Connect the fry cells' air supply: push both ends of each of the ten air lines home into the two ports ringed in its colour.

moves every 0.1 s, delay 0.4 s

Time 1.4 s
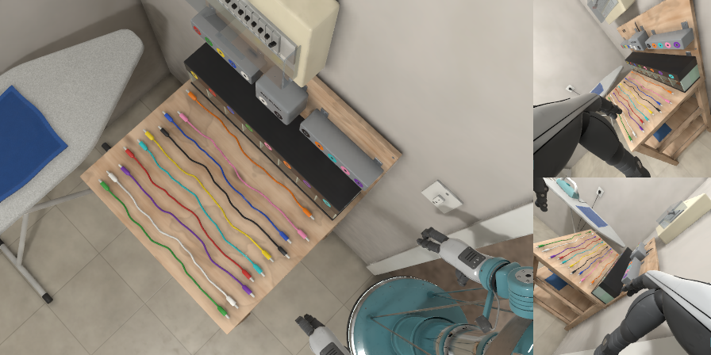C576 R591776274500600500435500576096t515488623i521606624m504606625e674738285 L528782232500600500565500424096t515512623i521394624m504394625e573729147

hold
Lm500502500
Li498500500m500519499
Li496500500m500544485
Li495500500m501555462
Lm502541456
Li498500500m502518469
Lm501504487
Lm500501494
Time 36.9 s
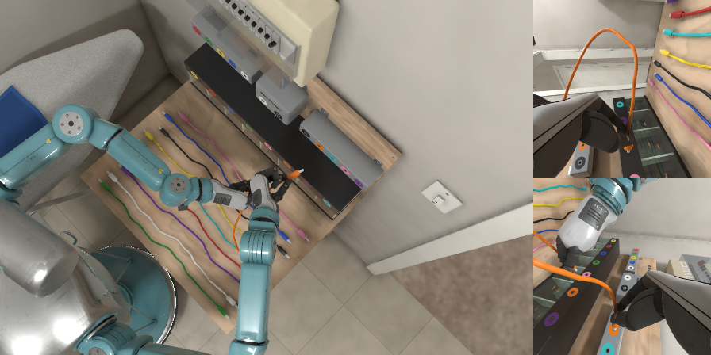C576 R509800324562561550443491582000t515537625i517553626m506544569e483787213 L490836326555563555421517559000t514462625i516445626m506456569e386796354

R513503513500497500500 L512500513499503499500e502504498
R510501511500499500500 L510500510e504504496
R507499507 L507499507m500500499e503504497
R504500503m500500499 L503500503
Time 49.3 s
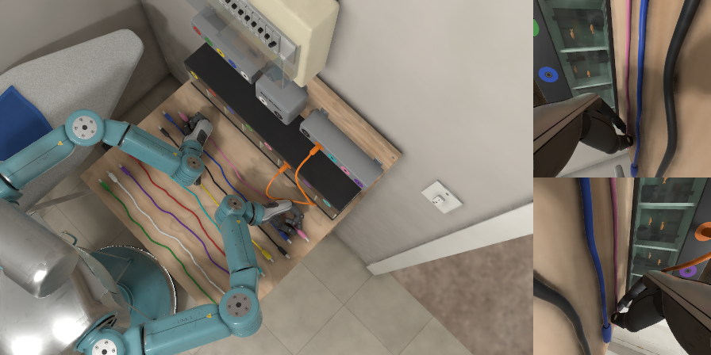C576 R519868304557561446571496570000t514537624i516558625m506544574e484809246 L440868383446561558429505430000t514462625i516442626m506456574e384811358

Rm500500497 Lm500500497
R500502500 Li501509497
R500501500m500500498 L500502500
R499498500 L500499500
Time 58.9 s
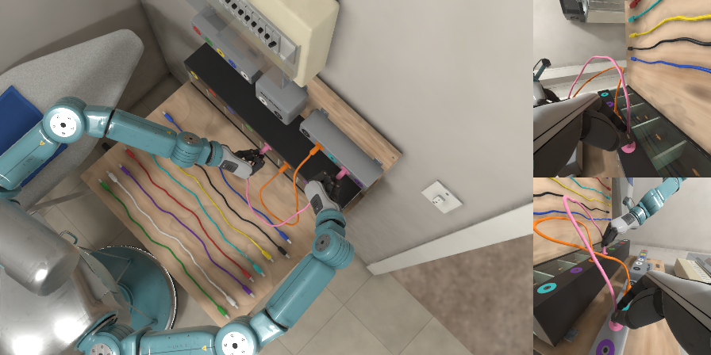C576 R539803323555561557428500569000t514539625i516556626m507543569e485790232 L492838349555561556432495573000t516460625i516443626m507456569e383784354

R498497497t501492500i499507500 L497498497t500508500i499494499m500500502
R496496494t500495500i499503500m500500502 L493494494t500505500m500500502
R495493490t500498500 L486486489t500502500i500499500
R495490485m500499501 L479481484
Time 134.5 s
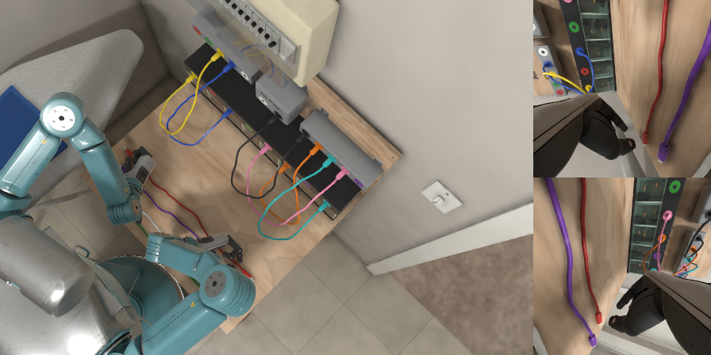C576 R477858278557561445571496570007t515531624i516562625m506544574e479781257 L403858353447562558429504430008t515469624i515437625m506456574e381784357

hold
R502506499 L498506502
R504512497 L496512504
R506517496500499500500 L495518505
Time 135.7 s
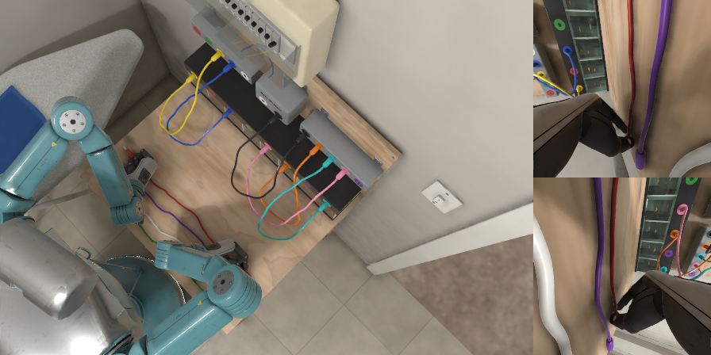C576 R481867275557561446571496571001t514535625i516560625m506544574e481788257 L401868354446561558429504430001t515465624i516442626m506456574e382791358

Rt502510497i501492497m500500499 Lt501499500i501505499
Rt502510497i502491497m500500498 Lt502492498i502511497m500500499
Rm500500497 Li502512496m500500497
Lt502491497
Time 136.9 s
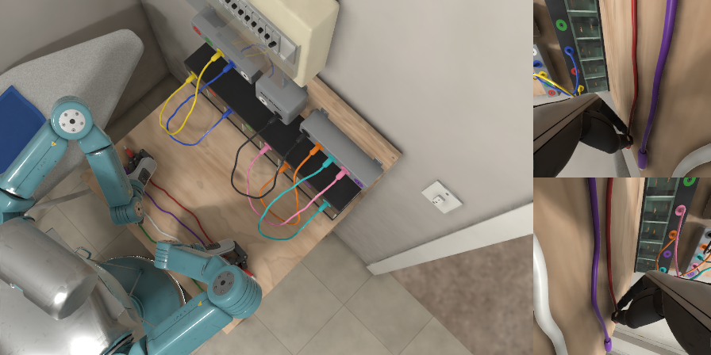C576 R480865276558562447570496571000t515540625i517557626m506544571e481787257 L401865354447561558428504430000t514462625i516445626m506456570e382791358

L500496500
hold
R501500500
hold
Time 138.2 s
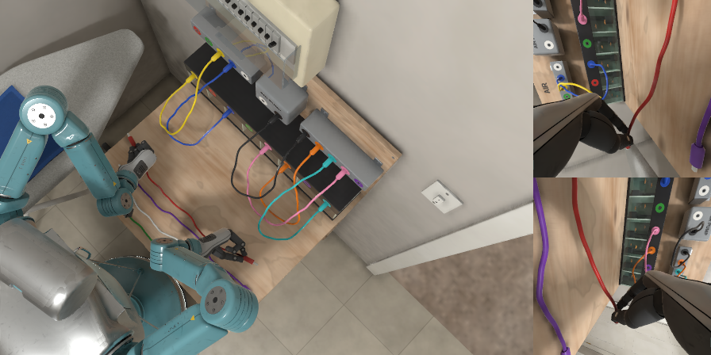C576 R481849284567561459554496584000t515540625i517557626m506544568e479774250 L407849359460561568416504446000t514462625i516445626m507456568e374773356

R467485539500482500500 L500467513500518499500e442512517
R464486539500482500500e489499516 L499468513500518499500e444515512
R464486539501483500500e493506517 L499468512500518499500m500500501e447515506
R464488539501483500500e491505517 L499469512500518499500e452517503
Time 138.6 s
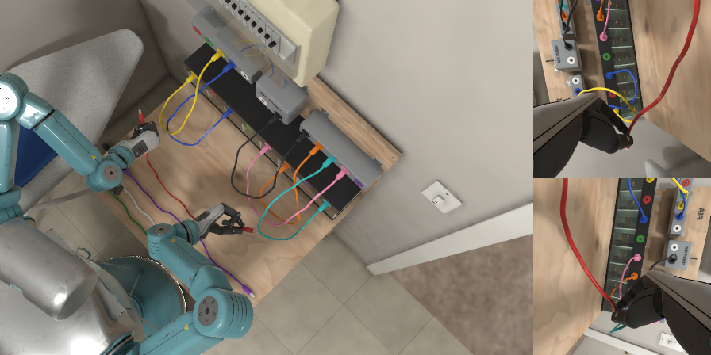C576 R478838302575562478532495595000t515540625i517557626m506544568e477766246 L414834368479563575405505470000t514462625i516445626m507456568e353767362

R464491538501483500500e487502518 L499470512500517499500e458519502
R463495538501484500500e485502520 L498472512500516499500
R463501538501485500500e483506523 L498476512500516500500
R462507538501486500500e482510525 L498480511500515500500e476516499
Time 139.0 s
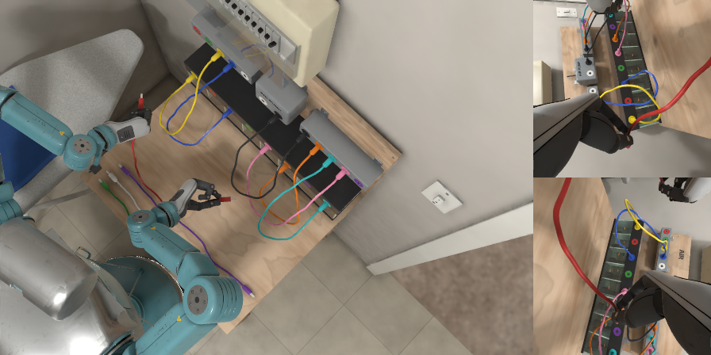C576 R463832319579562497507495600000t515540625i517557626m506544568e472766253 L415820374500563578400506496000t514462625i516445626m507456569e329773367

R462509538501486500500e486519526 L498482511500514499500e481517500
R462510538500486501500m500500501e494532527 L498482511500514499500e485514499
R464509538501486501500e498542526 L499482512500514500500
R469509538501486500500e500546522 L501484514500514500500
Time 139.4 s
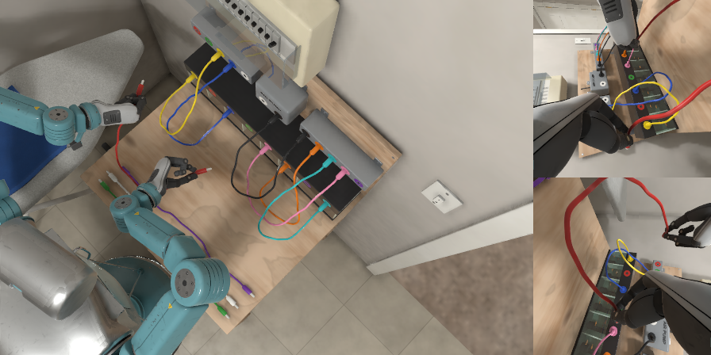C576 R445831338577561518482494598000t515540625i517557626m506544568e463768265 L415808379521563575403507522000t514462625i516445626m507456569e311781366

R485508537501486500500e505542513 L510489520500514499500
R503507535501486500500m500500501e512539504 L520497527500514499500
R522504534501486500500e521540495 L530505534500514499500
R533503533501487500500e522538491 L536510538500514499500
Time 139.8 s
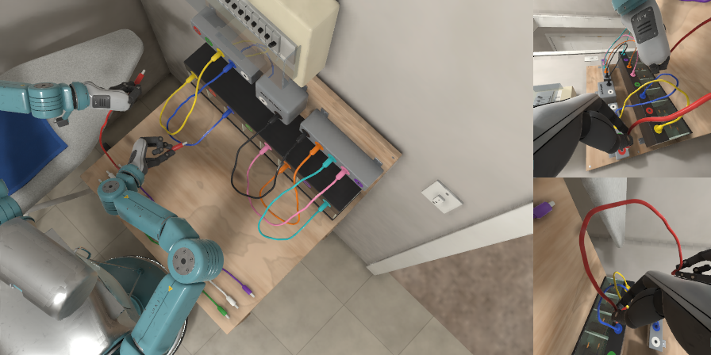C576 R429835355571562533463493593000t515540625i517557626m506544569e461784276 L415800384537563568409508541000t514462625i516445626m507456569e306785366

R537503532501488500500e516526492 L536510538500512499500
R533503529501490500500e509510493 L533508534501510499500
R526501524501493500500 L526505527501507499500
R521500519 L520502520
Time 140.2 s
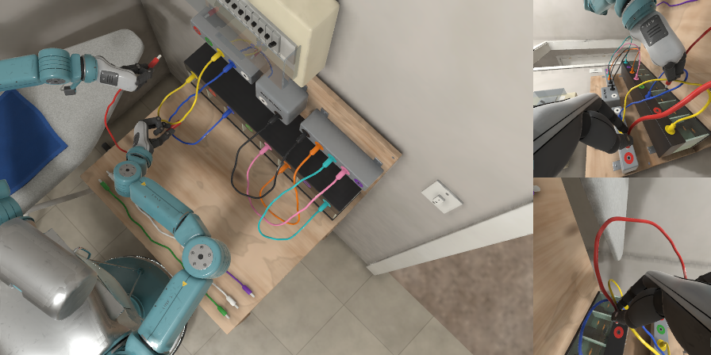C576 R433837368565562545447493585000t515540625i517557626m506544569e465796276 L425801395549563560418510557000t514462625i516445626m507456569e312785368

R514500513 L513500514
R508500507m500500499e498505502 L508500508
R503500503e499505501 L504499504
Rm500500498 L501500501m500500499
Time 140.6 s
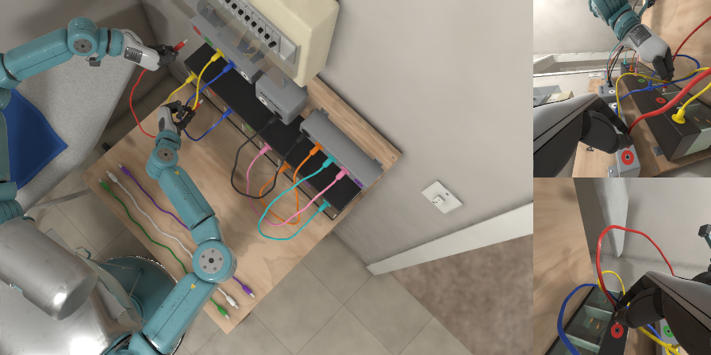C576 R445838381559561553438492578000t515540625i517557626m506544570e469803274 L438804408557563553426510567000t514462625i516445626m507456569e329788373

hold
hold
Lm500500499
L500500501
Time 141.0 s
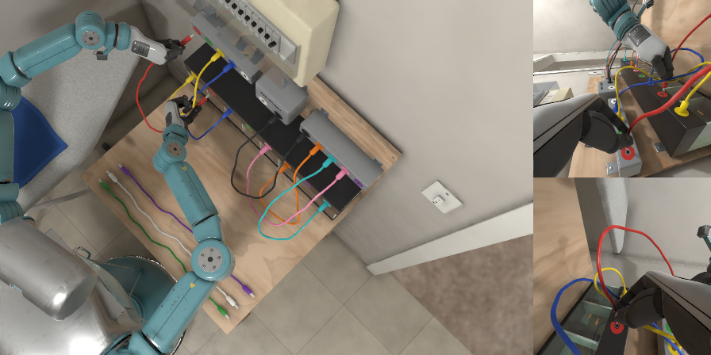C576 R449838383558561553437492578000t515540625i517557626m506544569e468804275 L441803412557562553426510567000t514462625i516445626m507456569e335789373

R504499502 L503500504
R507499504 L505501507
R506499504 L505501506
R503500503 L504500504
R502500503 L502499503
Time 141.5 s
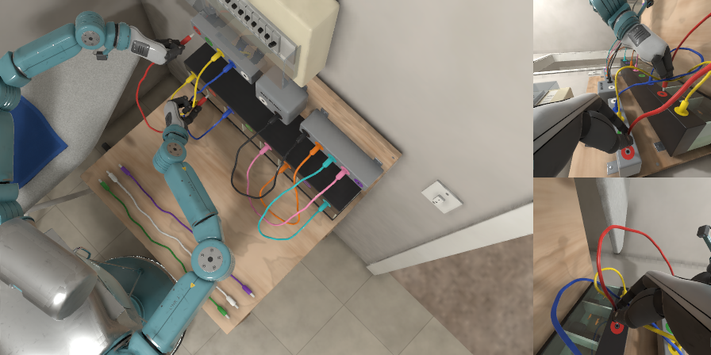C576 R449838383558561553437492578000t515540625i517557626m506544568e468804275 L441803412557562554426510567000t514462625i516445626m507456568e335789373

R503500503 L503500503
R504500504 L504500503
R504500505 L505500503
hold
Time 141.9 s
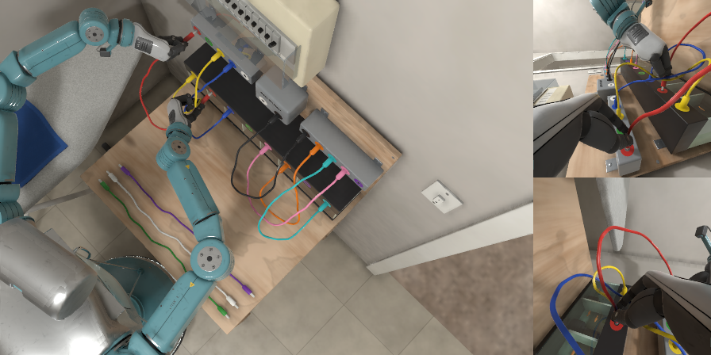C576 R451837385558561553437492578000t515540625i517557626m506544568e467804275 L443804414557562553426510567000t514462625i516445626m507456568e338790373

hold
R504502502
Rm500500501 Lm500500501
hold
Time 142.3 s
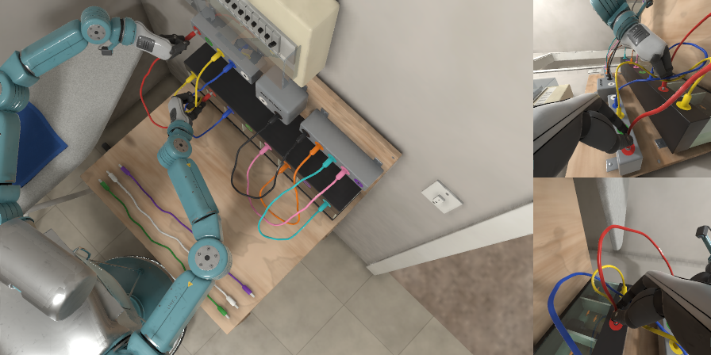C576 R451837386558561553437492577000t515540625i517557626m506544568e466804276 L444803415557563553426510567000t514462625i516445626m507456568e341790373

Rm500500502
R504501502501500498500 L502501503502500499500m500500501
R504502502503500495500 L503502503505500496500
R505503502506500492500 L503503503508499493500
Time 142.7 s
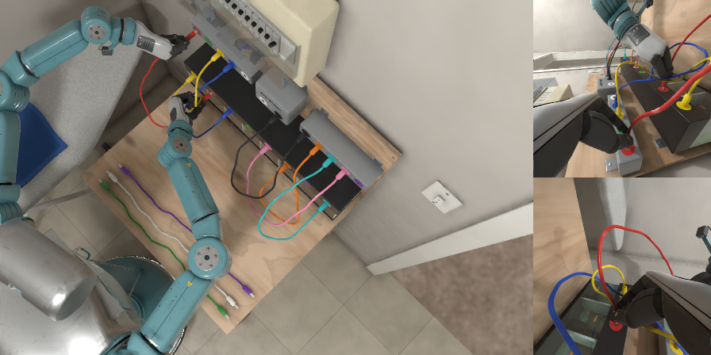C576 R451838386558561553437492577000t515540625i517557626m506544568e466805276 L444803415557563553426510567000t514462625i516446626m507456568e341790373

R506504503509500490500 L503504504511499490500
R507504504509500490500 L504504504511499490500
R507503504507500492500 L505504504509499492500
R510501504505501494500 L506502506505499495500
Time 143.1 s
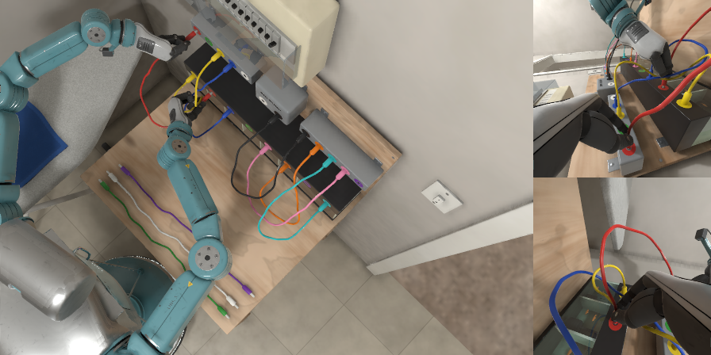C576 R451838387561557556436493577000t515540625i517557626m506544570e466805276 L444804415559558556427510567000t515462625i516446626m507456569e339790374

R514502506 L508503509
R517503508e500506500 L509503511501500499500
R519503509e500506500 L510503512e510500500
R520503509e499504500 L510504513501499499500
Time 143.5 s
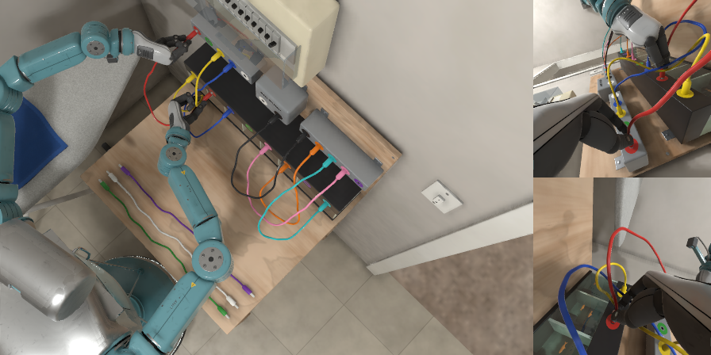C576 R452838387566542562435492575000t515540625i517557626m506544570e467811275 L445804415564542564427509568000t515463625i516446626m507456569e334795375

R518503508e499501500 L510503513
Re500501500 L509505511
hold
hold
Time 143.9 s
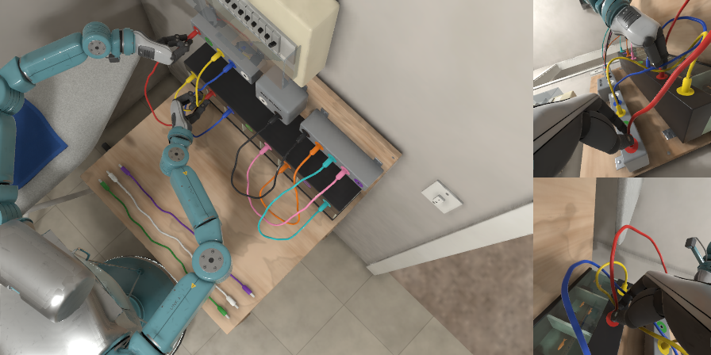C576 R453838388566541563434492575000t515539625i517556626m506544570e467813275 L446804416565541564427510568000t516463625i516446626m507456569e335796375

hold
R516503507499502501500 L507504510499500501500
R513502505497501502500 L506503509498500503500
R509501504496501504500 L504502506496500504500
R504500502495501506500 L502500503494500505500
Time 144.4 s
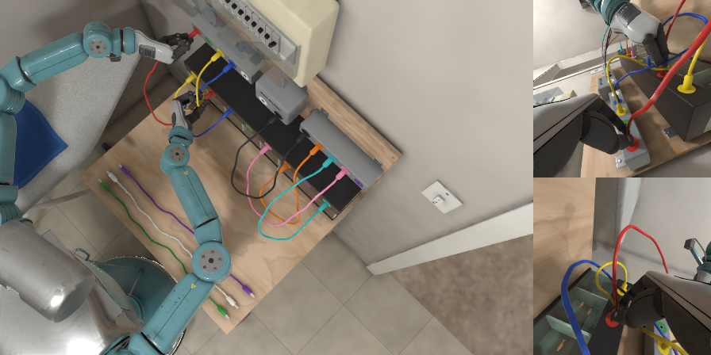C576 R453838388566541563434491575000t516540625i517557626m506544570e467813275 L446804416565541564427510568000t516463625i516446626m507456569e336795375

R501499500493501507500 L500499501492500507500
R499498500492500508500 L499498500492501508500
R499499499493499508500 L500498499493501507500
R498499499495499507500 L500499499494501505500
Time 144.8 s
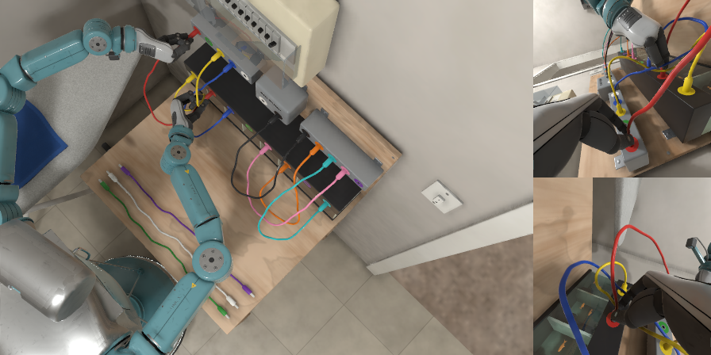C576 R453838388564546561434492575000t515540625i517557626m506544570e467811275 L446804416564546562427509568000t516463625i516446626m507456569e337794374

L499499499496500503500
R498499499499500501500m500500499
L499500499500500501500
hold
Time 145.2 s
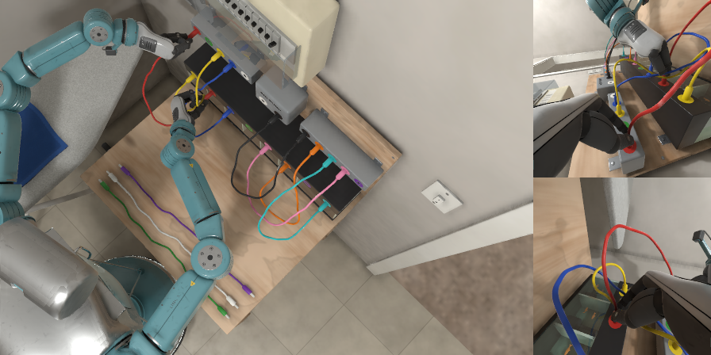C576 R453838388559559556435492576000t515540625i517557626m506544570e467807276 L446803416559558556427509568000t516463625i516446626m507456569e341791374

Rm500499500
R497500500
R498500500t501504498i500495498m500500502 L499500499t500495498i501506498m500500501
R499500500t500497499i499501499m500500502 L500500500t500501499i500498499m500500503
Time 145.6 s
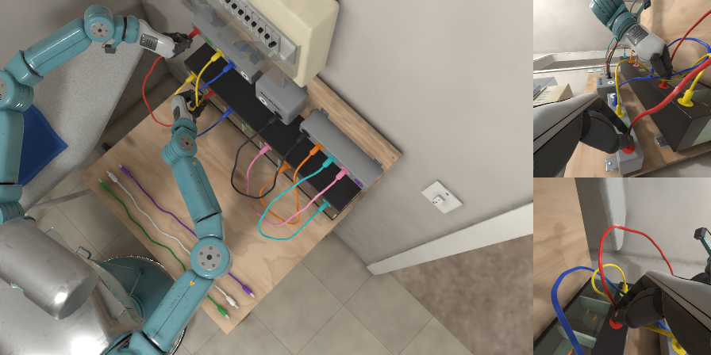C576 R453838388557562555435492576000t515540625i517557626m506544569e466806276 L446804416558562554427510568000t516462625i516446626m507456569e343790373

Rt501492500i499505500m500501503 Lt499506500i499493499m500500505
R498499500t501492500i499506500m500500502 Lt500506500i499492499
R497497498i499506500m500500502 L497497498t500505500i499493500
R494494494m500500502 L494495496
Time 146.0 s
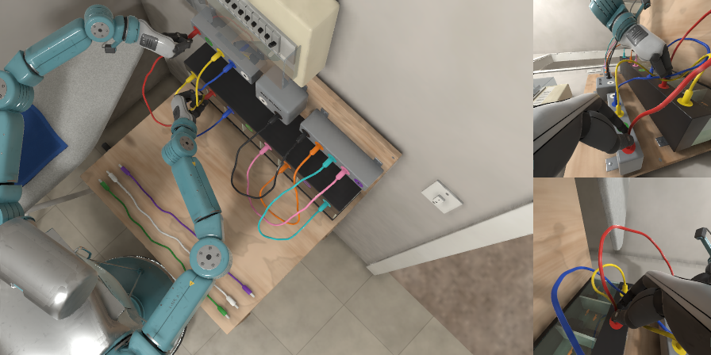C576 R453838388557562555435492576000t514540625i516557626m506544570e466806276 L446804416557562554427509567000t516463625i516446626m507456570e343790373

R489487487i500503500 L489493495i500499500
R484481480m500499501 L485491495
R481477475 L482490497
R479474472e510481489 L481490499
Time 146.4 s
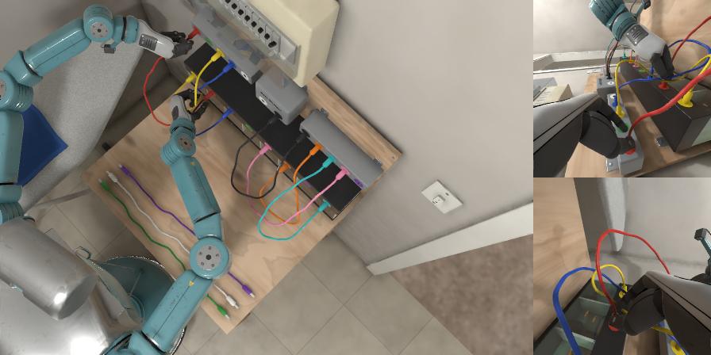C576 R452837387557562555435492576006t515532624i515562625m507544573e466806276 L445803416557562554427509568006t515469624i515438625m507456574e342790373

R478472471i499501501e508478489 L481491500
R479473471 L480491498
R481477473499502500500i499500500 L477493492500498500500e474495496
R482482476499504500500i500499500 L473495485500495500500
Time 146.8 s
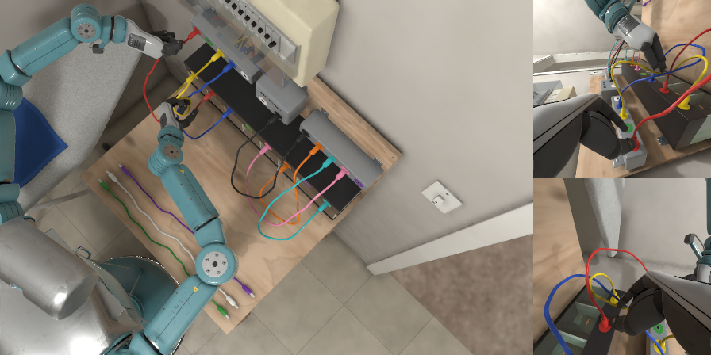C576 R445829378556562555435492576007t515531624i516564625m507543574e470802273 L439799414557562554427509567007t515469624i516438625m507456574e336789373

R484487480499506500500i500498500 L468496474500491501500
R486491484500507500500 L464498465500489501500
R488495485499508500500 L462500460500488501500
R489496486499509500500 L462501460499487501500
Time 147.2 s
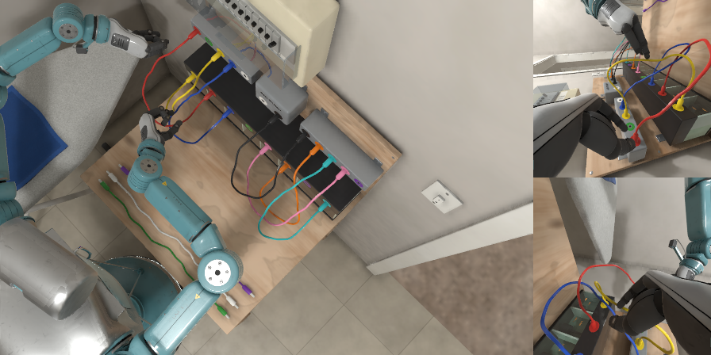C576 R436817365558562553437492577007t515531624i515564626m507543574e473793269 L428795411556562556425509565007t515469624i516438625m507456574e323787372

R492497485499510500500 L465503461499486501500
R496500483500511500500 L470507464499486501500
R507507478500514500500e498493499 L482514472499485502500
R517514474499516500500 L494522480499483502500
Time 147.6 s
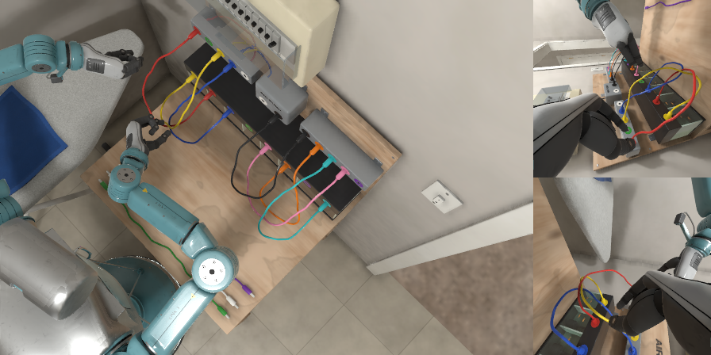C576 R431815359563562547445493583007t515531624i515563626m507543574e471790270 L414795397546562564415508553007t515469624i516438625m507456574e309788367

R526519471499518500500 L504529485499482501500
R531522470499519500500 L508532488500481501500
R532523469499519500500 L509532489500481501500
R532523468499520500500 L510532490500481500500
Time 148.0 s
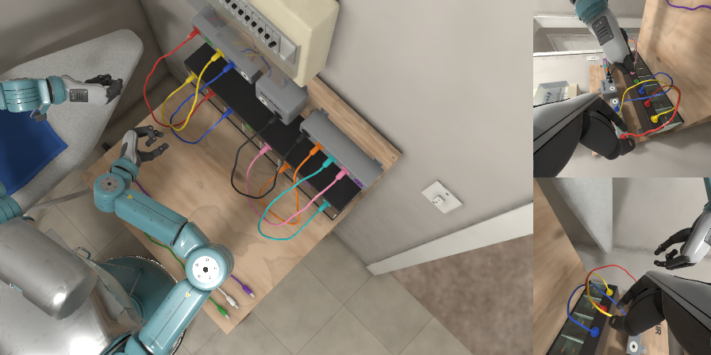C576 R432816350570562535461493592006t515531624i515563626m507543574e468787271 L402799384530563572406507533007t515469624i516438625m507456574e298792363

R531523468499520500500e509504492 L510532490500481500500
R531523469499519500500e507494490 L509532490500481500500
R532522469499519500500e505487489 L509531490500481500500
R532523469499520500500e504487490 L509532490500481500500
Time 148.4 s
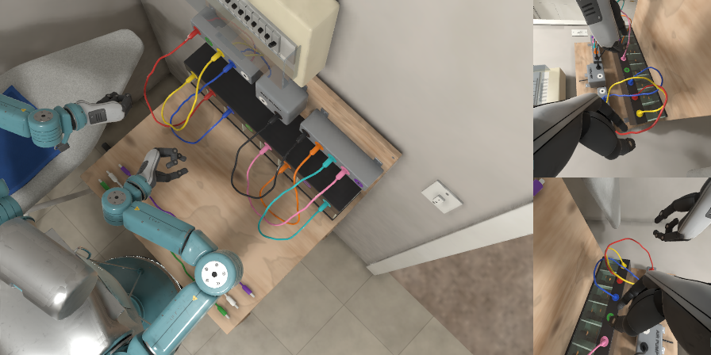C576 R445825336577563514487494599006t515531624i515563626m507543574e473789268 L405812379508563577400506506007t515469624i516438625m507456574e306788366

R532523469499520500500e504490491 L509532490500481501500e560493499
R532522469499520500500e504491490 L509533490500480501500e561499495
R533522468499519500500e507497490 L509532491500480500500e558507495
R532523468499519500500e506496490 L509533491500481501500e554509492
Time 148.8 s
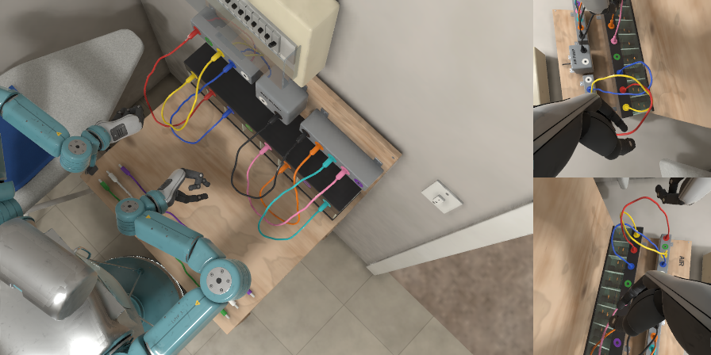C576 R460836320577563488519495598006t515531624i515563626m507543574e477787262 L408828374484562576403506475007t515469624i516438625m507456574e333782371

R532523469499519500500e502490492 L509532491500482501500e550503485
R531521469500519500500e499487494 L507531490500482500500e547501481
R525519469500517500500e503496494 L503528488500483500500e540502481
R515517469499514500500e506504494 L497524485500487500500e533498480
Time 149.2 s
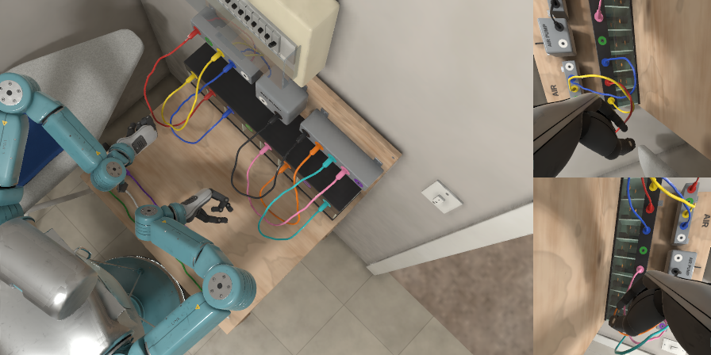C576 R473845308572562469543495590006t515531624i515563626m507543574e479785259 L411840371465562570413505451007t515469624i516438625m507456574e352783370

R499512471499508500500e500498499 L486516479500492500500e523492482
R484508472500504500500e494494504 L476509473500496500500e514493488
R476505474 L471506471e510499492
R476504476 L471505473e510497491
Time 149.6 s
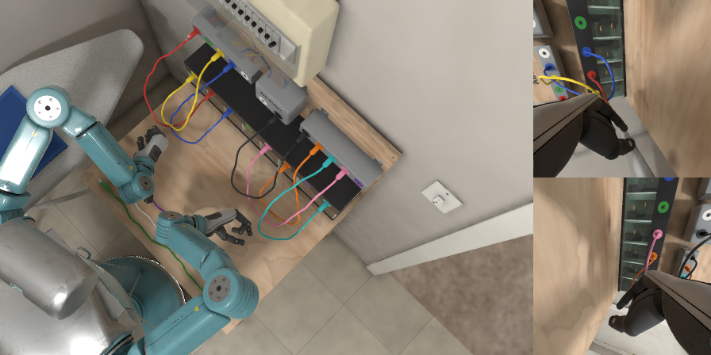C576 R484854294561562451565496576006t515531624i515563626m507543574e480782256 L412853366447561559428504431007t515469624i516438625m507456574e372784363

R481503481 L478504478e511494490
R487502488 L485502485e508495492
R494501494 L493501493
R498501499
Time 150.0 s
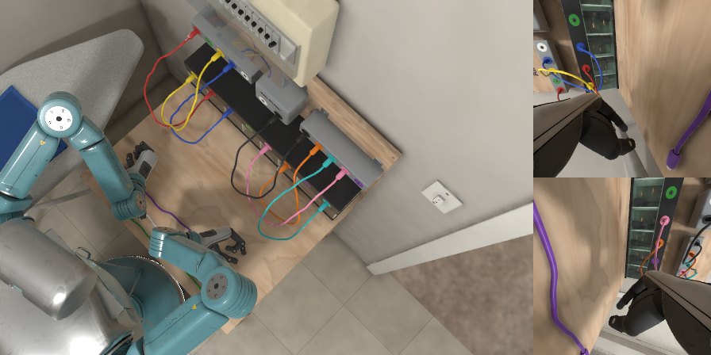C576 R478857282559562448569496572006t515531624i515563626m507543574e479781257 L402857355445561556431505427007t515469624i516438625m507456574e379782357

hold
R500500500
B500499500
B496491500
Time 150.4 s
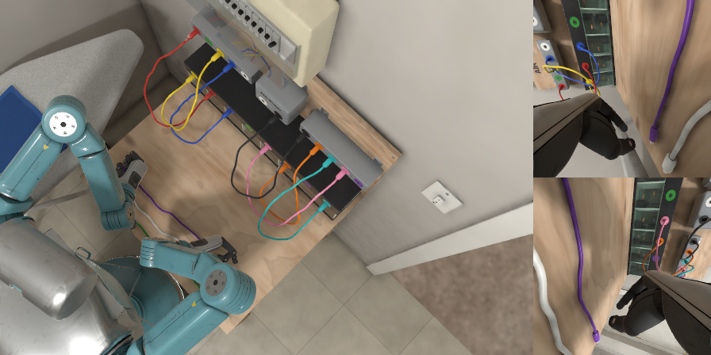C576 R473858277559562448569496572006t515531624i515563626m507543574e478782259 L397858349445561556431505427007t515469624i516438625m507456574e383781353

B491479500
B488472500
B489475500
B494487500
hold
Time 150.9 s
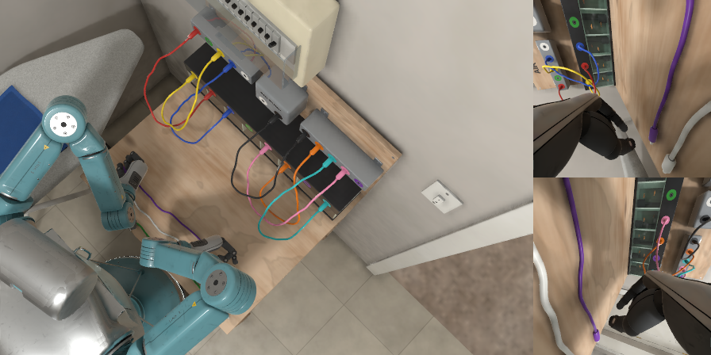C576 R473858276559562447569496572006t515531624i515563626m507543574e479783257 L397858348444562556432504427007t515469624i516438625m507456574e383781352

hold
hold
hold
R500500500
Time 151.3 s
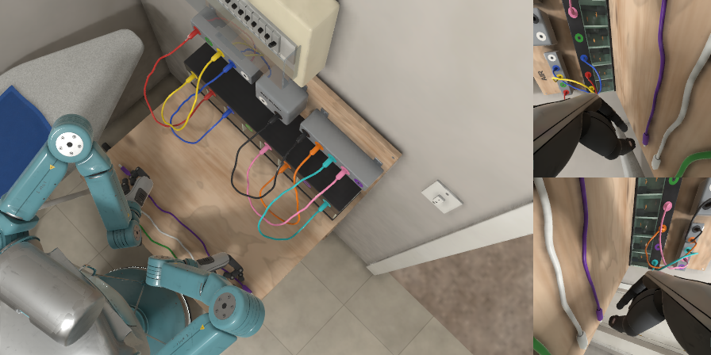C576 R478858265558562448569496572006t515531624i515563626m507543574e483783247 L401857338444561556431504427007t515469624i516438625m507456574e387781342

hold
hold
hold
R502506498 L498506502
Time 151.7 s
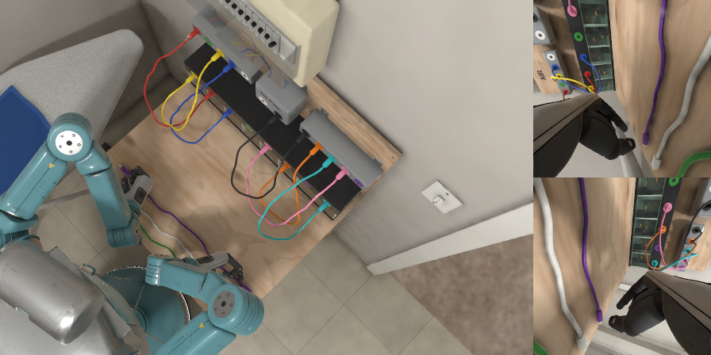C576 R477858266559562448569496572006t515531624i515563626m507543574e482783248 L401857338444561556431504427007t515469624i516438625m507456574e387781343

R505512497500499500500 L497512504
R507518496 L496518505
R507520495500499500500t500503500i501495500 L495521506t500498500i500501500
R505517496t500505500i501493500 L496518504t500496500i500504500
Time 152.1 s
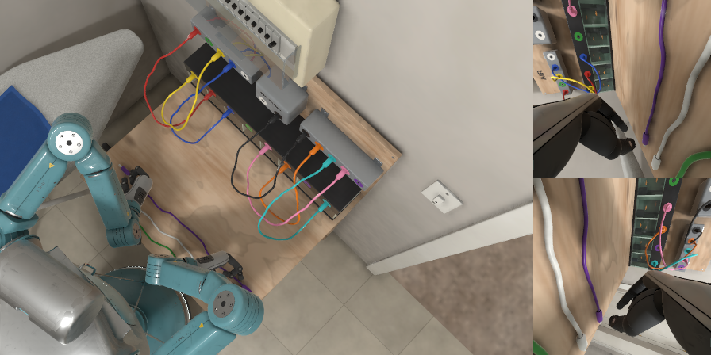C576 R477858266559562448569496572006t515531624i515563626m507543574e482783248 L401858339444561556431504427007t515469624i516438625m507456574e387781343

R502512498i501493500 L498513502t500496500
R500507499t500505500i501493499 L500507501t500496500i500504500
R500504500t500505500i501494499 L500503500t500496500i501504500
Rt501505500i501493499 L500502500t501496500i500504500
